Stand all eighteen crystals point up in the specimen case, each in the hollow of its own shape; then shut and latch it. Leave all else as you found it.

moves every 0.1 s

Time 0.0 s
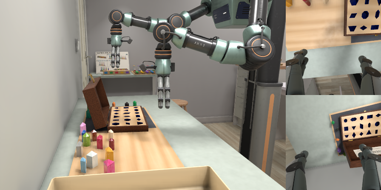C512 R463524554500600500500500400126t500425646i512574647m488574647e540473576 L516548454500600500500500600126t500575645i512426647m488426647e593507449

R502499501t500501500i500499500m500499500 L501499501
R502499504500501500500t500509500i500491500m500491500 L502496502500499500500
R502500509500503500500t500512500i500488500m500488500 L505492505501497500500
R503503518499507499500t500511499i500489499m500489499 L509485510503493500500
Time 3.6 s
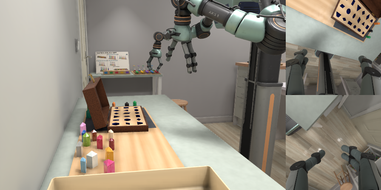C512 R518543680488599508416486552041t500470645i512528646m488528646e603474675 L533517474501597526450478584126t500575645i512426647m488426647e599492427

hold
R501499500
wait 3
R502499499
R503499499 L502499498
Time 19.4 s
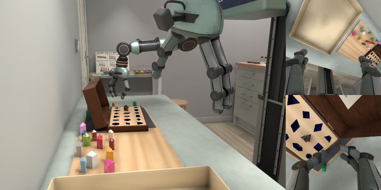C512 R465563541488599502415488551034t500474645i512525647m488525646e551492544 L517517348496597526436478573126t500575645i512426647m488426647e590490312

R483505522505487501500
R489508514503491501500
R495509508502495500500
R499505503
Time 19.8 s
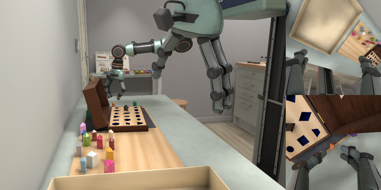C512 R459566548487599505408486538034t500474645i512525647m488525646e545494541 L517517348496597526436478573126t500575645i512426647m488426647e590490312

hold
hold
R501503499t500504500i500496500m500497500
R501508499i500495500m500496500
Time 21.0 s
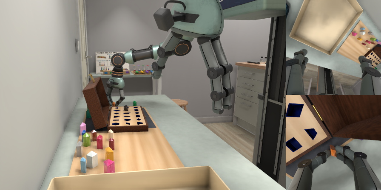C512 R459576548487599505408486538012t500485645i512513647m488515646e543497535 L517517348496597526436478573126t500575645i512426647m488426647e590490312

Rt500504500i500495500m500496500
Rt500499500i500500499m500496500
Rt500502499i500497499m500499500
R501498500t500507497i500495497m500497498
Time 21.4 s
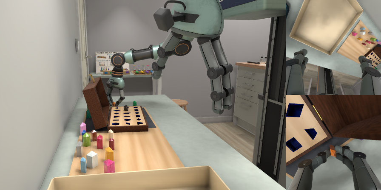C512 R459576548487599505408486538010t500485646i512512647m488513647e543497535 L517517348496597526436478573126t500575645i512426647m488426647e590490312

R501494500t500511495i500492497m500495497
R501488500m500494497
R501477500t500509496
R502470498500499500500
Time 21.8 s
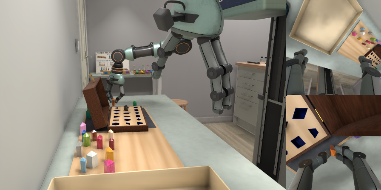C512 R459569548487599505408486537007t500487645i512511646m488512646e544496538 L517517348496597526436478573126t500575645i512426647m488426647e590490312

R503469495
R504476490500498500500
R507484481500496500500
R509491472500495500500
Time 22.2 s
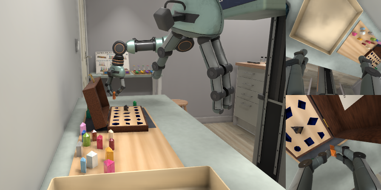C512 R461561542487599505407486533007t500487645i512511646m488512646e548493542 L517517348496597526436478573126t500575645i512426647m488426647e590490312

R513496461499493500500
R515498453499491500500
R517499450500491500500
R518499449500491499500
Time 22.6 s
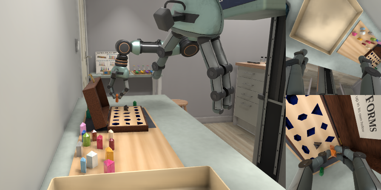C512 R467560522486599503403486522007t500487645i512511646m488512646e553499537 L517517348496597526436478573126t500575645i512426647m488426647e590490312

R517499450500491499500
R516500450500490500500
R516500449500490500500
R517499449499491500500
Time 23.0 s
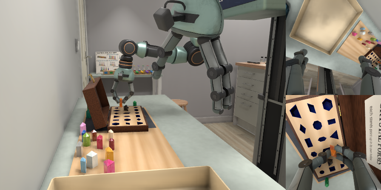C512 R474560500486599501401486508007t500487645i512511646m488512646e558509522 L517517348496597526436478573126t500575645i512426647m488426647e590490312

R517499449499491500500
R517499450500491500500
R515500455500491500500
R513502462500493500500
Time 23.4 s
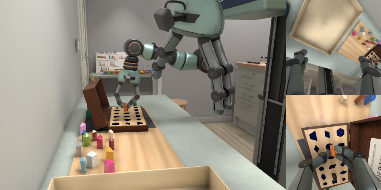C512 R480560482486599499401486496007t500487645i512511646m488512646e565516499 L517517348496597526436478573126t500575645i512426647m488426647e590490312

R510507471500495500500
R506512481500496500500
R504513492
R502512497
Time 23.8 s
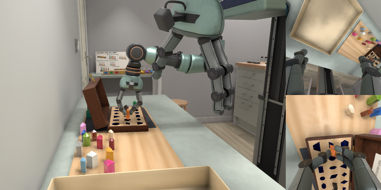C512 R483565472486599499401486490007t500487645i512511646m488512646e569516487 L517517347496597526436478573126t500575645i512426647m488426647e590490312

hold
R501502501
hold
R501499501
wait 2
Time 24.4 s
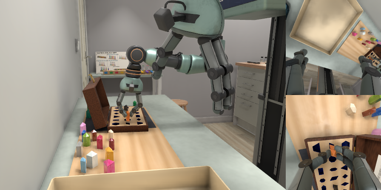C512 R483567472486599499401486491007t500487645i512511646m488512646e569516487 L517517348496597526436478573126t500575645i512426647m488426647e590490312

hold
R500499502
hold
hold
hold
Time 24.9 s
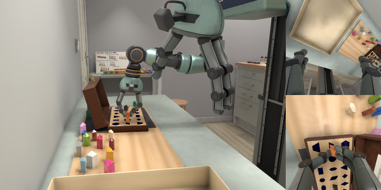C512 R482567473486599499401486491007t500487645i512511646m488512646e569516487 L517517348496597526436478573126t500575645i512426647m488426647e590490312

R501502500501504499500
R501506500501508498500
R501507500501506499500
R500505501
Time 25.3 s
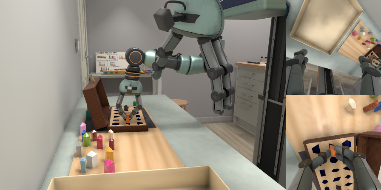C512 R483569472488599501401488498007t500487645i512511646m488512646e568516486 L517517347496597526436478573126t500575645i512426647m488426647e590490312

R501506501
R501507501
R501507501
R501506501
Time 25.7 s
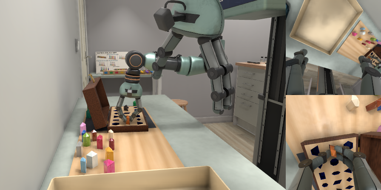C512 R483572473488599501401488497007t500487645i512511646m488512646e568516486 L517517348496597526436478573126t500575645i512426647m488426647e590490312

R501504501
hold
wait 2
R500500500t500504499i500496499m500497499
Rt500499500i500499500m500499500
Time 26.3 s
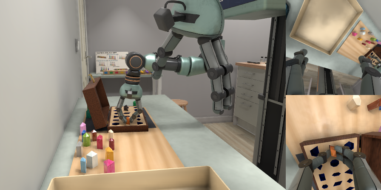C512 R483573473488599501401488497007t500487645i512511646m488512646e568516486 L517517348496597526436478573126t500575645i512426647m488426647e590490312

Rt500499500i500501500m500502500
R501498502t500498500i500503500m500503500
R503495505501500500500t500497500i500504500m500504500
R506493509503501500500t500492500i500510500m500508500
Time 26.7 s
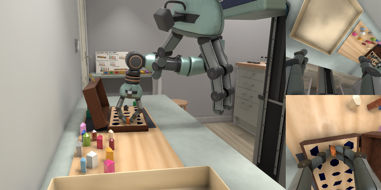C512 R483572473488599502401488497013t500484645i512514647m488515646e568516486 L517517348496597526436478573126t500575645i512426647m488426647e590490312

R510492518506501499500t500484500i500517500m500516500
R515492528509501499500t500478500i500523500m500523501
R520494539513501499500t500477500i500523500m500523501
R524496546516501498500m500516500
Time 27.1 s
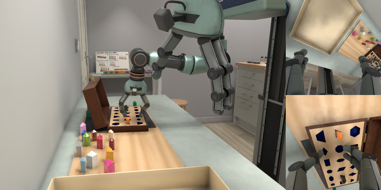C512 R489569485489598515401489497057t500462646i512536647m488537647e573516490 L517517347496597526436478573126t500575645i512426647m488426647e590490312

R525497548516501498500
R524498546516501498500
R522498541515501498500i500502500
R518498534512501499500
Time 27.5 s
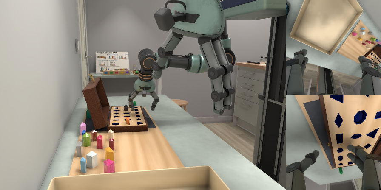C512 R498568502492594534400492497073t500455645i512544647m488545647e581514499 L517517348496597526436478573126t500575645i512426647m488426647e590490312

R513499525509501499500
R508499515505500500500
R504499507503500500500
hold
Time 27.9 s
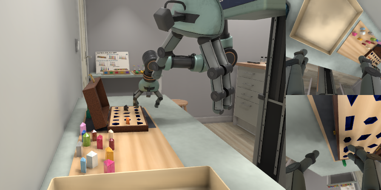C512 R502568512493589545400494497073t500454645i512544647m488545647e584513503 L517517348496597526436478573126t500575645i512426647m488426647e590490312

hold
hold
hold
R501500500
R502501500
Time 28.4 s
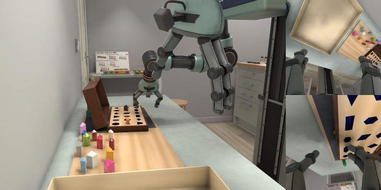C512 R502568511493589546400494497073t500454645i512545647m488545647e584513502 L517517348496597526436478573126t500575645i512426647m488426647e590490312

hold
hold
hold
R500503501
R500507501
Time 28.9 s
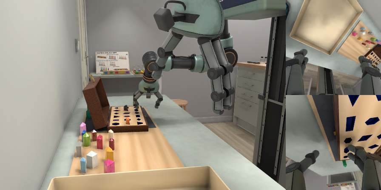C512 R502569511493589546400494497073t500454645i512545647m488545647e584513502 L517517348496597526436478573126t500575645i512426647m488426647e590490312

R501513501
R501517501
R501514501
R501509501
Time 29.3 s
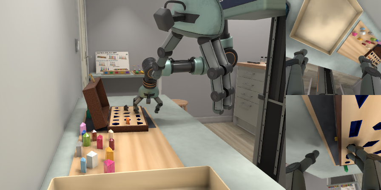C512 R502575512493589546400494497073t500454645i512545647m488545647e584514501 L517517348496597526436478573126t500575645i512426647m488426647e590490312

R502505501
R503501501
R507501501
R509501501
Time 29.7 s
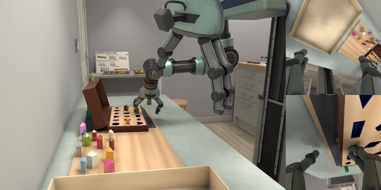C512 R503576512492589546400493497076t500454645i512546647m488548646e585513501 L517517348496597526436478573126t500575645i512426647m488426647e590490312

R512501502m500497500
R514500502i500497500
R516500502m500495501
R516500502i500490500
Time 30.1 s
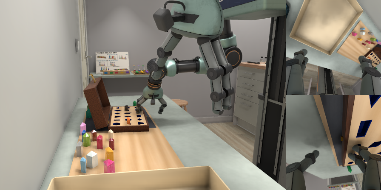C512 R507576512492589545400493496079t500454645i512555646m488546646e589512502 L517517348496597526436478573126t500575645i512426647m488426647e590490312

R517501503i500486500
R517501503i500481500m500497500
R517501502i500477500
R516502502i500473500m500500499
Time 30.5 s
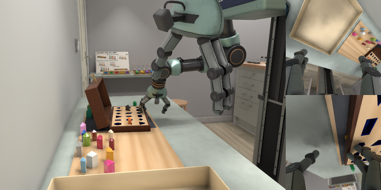C512 R511575512491589545400491496079t500454645i512559645m488543647e593510502 L517517347496597526436478573126t500575645i512426647m488426647e590490312

R514503502i500470500m500501500
R511503503i500468500m500502500
R508497502i500464499
R507490502i500461499
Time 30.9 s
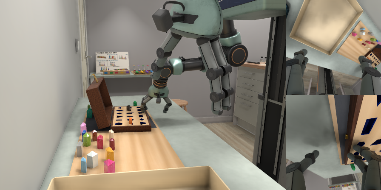C512 R512574512491589545400492496078t500454645i512554646m488544647e595510503 L517517348496597526436478573126t500575645i512426647m488426647e590490312

R506484502i500461497
R504483501i500477497
R501489501i500510502
Ri500521503
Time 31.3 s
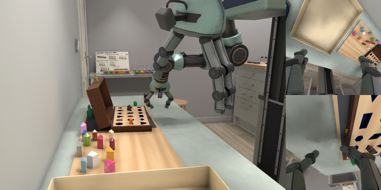C512 R514569513493589545400494497066t500454645i512529645m488544647e595509504 L517517348495597526436477574126t500575645i512426647m488426647e590490312

R499499500i500520503
hold
R500499501t500498500i500507500m500503500
R499499502498503501500t500496500i500506500m500505500
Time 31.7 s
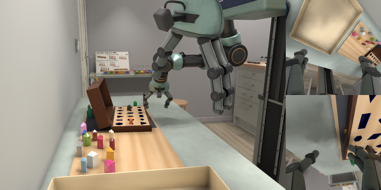C512 R514569513493589545400494497074t500454645i512544647m488545647e595510504 L517517348496597526436478573126t500575645i512426647m488426647e590490312

R497499503497507503500m500504500
R493499504496512505500
R491499504495515506500
R490499505495517507500
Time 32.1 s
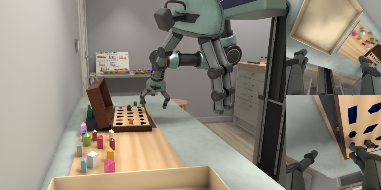C512 R510569514494591541402487516081t500450645i512548647m488548647e591510510 L517517348496597526436478573126t500575645i512426647m488426647e590490312

R491499505495517507500
R490499505495517507500
R490498505495517506500
R490498505495518505500
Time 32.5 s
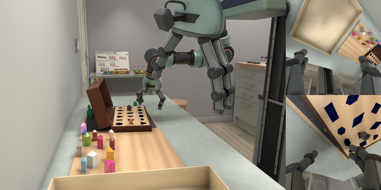C512 R506568516495593536411480541081t500450645i512548647m488549647e585509517 L517517348496597526436478573126t500575645i512426647m488426647e590490312

R491499505495517505500
R491499505495517506500
R490498505495517506500
R490498504495517505500
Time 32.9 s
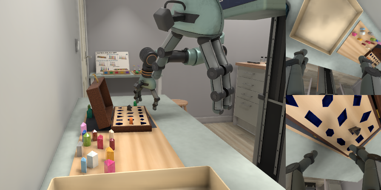C512 R501568517496595530427477564081t500450645i512548647m488549647e580507523 L517517348496597526436478573126t500575645i512426647m488426647e590490312

R491499505495518504500
R491499505496518504500
R490499505496518504500
R490499504496518504500
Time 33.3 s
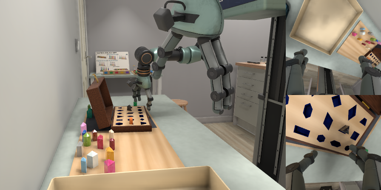C512 R497568519498597525448478582081t500450645i512548647m488549647e574506528 L517517348496597526436478573126t500575645i512426647m488426647e590490312

R490498505495518504500
R491498505495518503500
R491498505496517503500
R493499504497514502500
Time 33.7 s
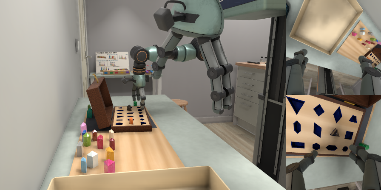C512 R493568521499598519472482594081t500450645i512548647m488549647e569503533 L517517348496597526436478573126t500575645i512426647m488426647e590490312

R495499502498510502500
R498499501499506501500
hold
hold
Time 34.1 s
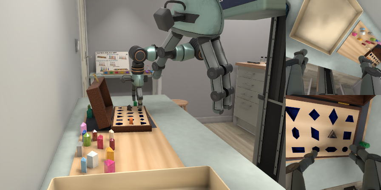C512 R492568521500598518479483596081t500450645i512548647m488549647e568503533 L517517348496597526436478573126t500575645i512426647m488426647e590490312

R501502501
R501507501
R501513500
R502515500
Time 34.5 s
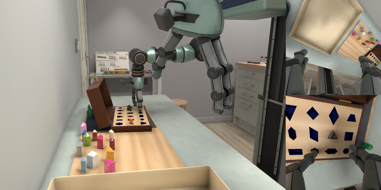C512 R492572521500598517479483596081t500450645i512548647m488549647e568504532 L517517348496597526436478573126t500575645i512426647m488426647e590490312

R502513500
R502509500
R502504500
R503501501
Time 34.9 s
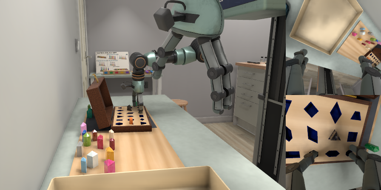C512 R492575521500598518479483596081t500450645i512548647m488549647e569505529 L517517348496597526436478573126t500575645i512426647m488426647e590490312

R505500501
R508499501
R511499501
R513500501t500499500
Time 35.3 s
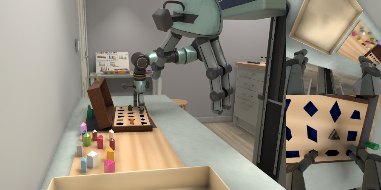C512 R494575522499598518480482596080t500451646i512548647m488549647e571504531 L517517348496597526436478573126t500575645i512426647m488426647e590490312

R516500502
R517500502
R517500502t500498500
R515500502
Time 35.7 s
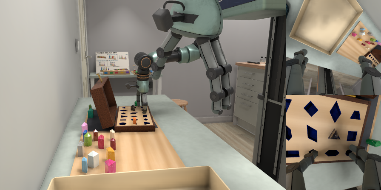C512 R498575522498598517480483597081t500451646i512548647m488549647e574503533 L517517348496597526436478573126t500575645i512426647m488426647e590490312

R513500502t500498500
R510499502
R506495501
R502489500
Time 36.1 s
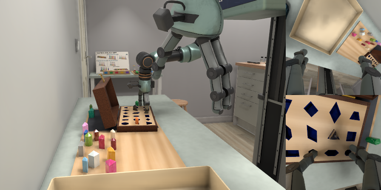C512 R500574522499598518480483596082t500449646i512548647m488549647e575502534 L517517348496597526436478573126t500575645i512426647m488426647e590490312

R501484500
R500483500
R500489500t500501500
hold
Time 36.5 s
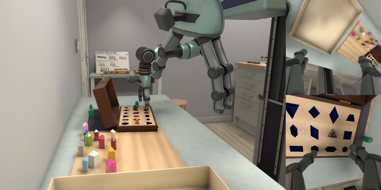C512 R500569522500598518479483596082t500449646i512548647m488549647e574499538 L517517348496597526436478574126t500575645i512426647m488426647e590490312

hold
hold
R502493500t500504500i500497500m500496500
R501486500t500512500i500489500m500488500
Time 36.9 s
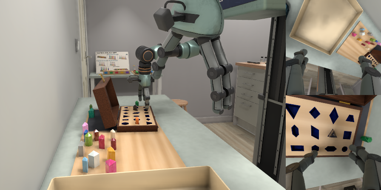C512 R500567522500598518479483596078t500452646i512547647m488547647e574499538 L517517348496597526436478573126t500575645i512426647m488426647e590490312

R501484501
R501485500t500508500i500489500m500488500
R501490500t500509500i500488500m500488500
Rt500511500i500488500m500488500
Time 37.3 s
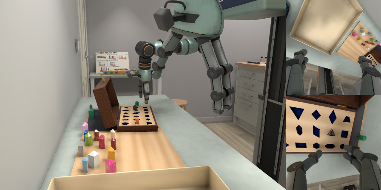C512 R500562522500598518479483596050t500465646i512533647m488532647e573495543 L517517348496597526436478573126t500575645i512426647m488426647e590490312

Rt500512500i500487500m500488500
Rt500513500i500489500m500493500
Rt500506500i500494500m500494500
Rt500505500i500496500m500496500 B500493500
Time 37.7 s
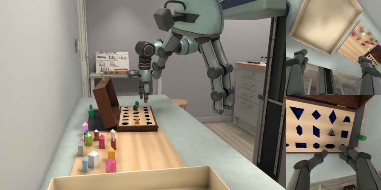C512 R500562522500598518479483596028t500477646i512521647m488523647e573495543 L517517348496597526436478573126t500575645i512426647m488426647e590490312

Rt500504499i500496499m500496499 B499480500
Rt500502500i500499500m500498500 B499467500
B499462500
B500467500
